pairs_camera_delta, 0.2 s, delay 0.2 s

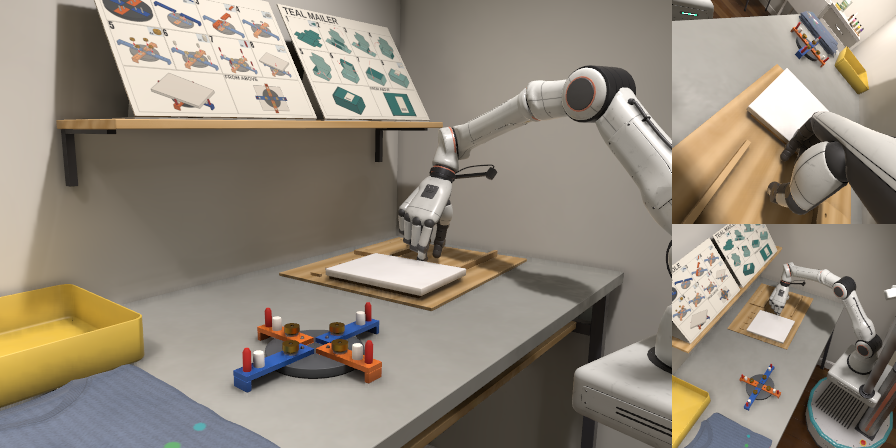R 238 81 1381, 3 91 41, -62 33 -71, 25, tips 21 34 177, 22 99 178, 9 62 106, -14 57 94, -30 56 85. Base. Camera 358, 0 -98 -18

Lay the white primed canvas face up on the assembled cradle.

position x=-6 y=-13 z=-8 grip=-1 thumb thumb_x=+0 thumb_y=+0 thumb_z=+0 index index_x=+0 index_y=+0 index_z=+0 middle middle_x=+0 middle_y=+0 middle_z=+0 ring ring_x=+0 ring_y=+0 ring_z=+0 little little_x=+0 little_y=+0 little_z=+0 | base forward=+0 left=+0 turn_left=+0.0
